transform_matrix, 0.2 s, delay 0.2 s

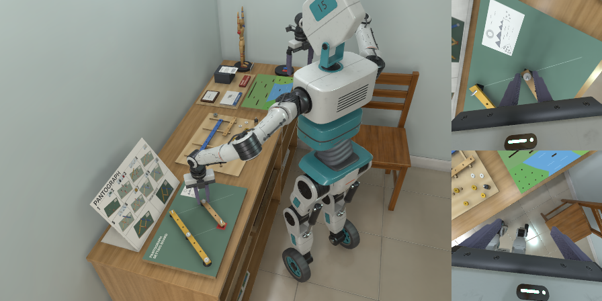R 417 -143 331, 0 0 -100, 0 -100 0, 128. L 155 632 52, 0 0 -100, -34 -94 0, 32. Base. Camera -918 1071 1344, 66 -36 -66, -53 -84 -8
right matrix: 1.000 0.000 0.000 0.417 0.000 -1.000 0.000 -0.143 0.000 0.000 -1.000 0.331; gripper: 0.128
left matrix: 0.942 -0.335 0.004 0.155 -0.335 -0.942 0.000 0.632 0.004 -0.002 -1.000 0.052; gripper: 0.032
base: 0.000 0.000 0.000

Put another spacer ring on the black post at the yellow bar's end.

left matrix: 0.942 -0.336 0.004 0.155 -0.336 -0.942 0.000 0.631 0.004 -0.001 -1.000 0.065
